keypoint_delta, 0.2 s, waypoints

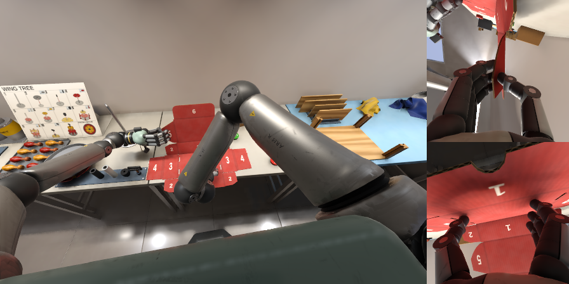R -52 636 329, -9 70 71, -99 -11 -1, 109, tips 0 -64 145, 23 64 147, 0 63 147, -23 63 147. L -230 523 461, 98 2 18, -18 19 97, 0, tips 0 7 142, 23 -10 146, 0 -7 146, -23 -5 145. Base. Head -9 52. Camera 662, 0 79 62, 100 0 0

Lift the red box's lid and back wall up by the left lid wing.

R500508500495502499505500501t500501501i500495501m500500500r500500500 L501497469504492481500504480t500484491i500512494m500513494r500508497 B500500500 E501500
